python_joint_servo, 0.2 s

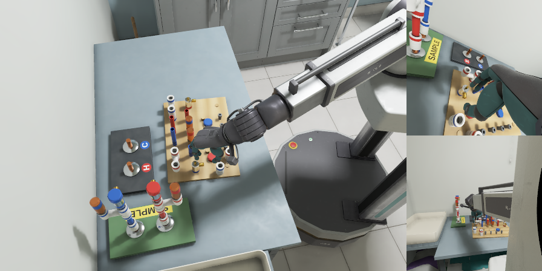R joints -38 82 87 -32 -59 61, 607 343 924, 2 2 -100, 98 -21 1, 39, tips 15 19 122, 23 74 123, 6 73 123, -8 32 78, -18 32 71. Torso joints 702. Base. Camera 535 835 1803, 9 -54 -84, -99 -13 -2
arm.servo_j([-0.661, 1.430, 0.087, -0.556, -1.027, 1.073])
arm.gripper.move(0.039)
arm.move_thumb(0.015, 0.019, 0.122)
arm.move_index(0.023, 0.074, 0.123)
arm.move_middle(0.006, 0.073, 0.123)
arm.move_ring(-0.008, 0.032, 0.078)
arm.move_little(-0.018, 0.032, 0.071)
torso.move(0.702)
base.move(0.000, 0.000, 0.000)

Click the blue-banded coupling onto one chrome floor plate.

arm.servo_j([-0.700, 1.409, 0.059, -0.572, -1.045, 1.080])
arm.gripper.move(0.036)
arm.move_thumb(0.015, 0.022, 0.122)
arm.move_index(0.023, 0.073, 0.123)
arm.move_little(-0.017, 0.032, 0.070)
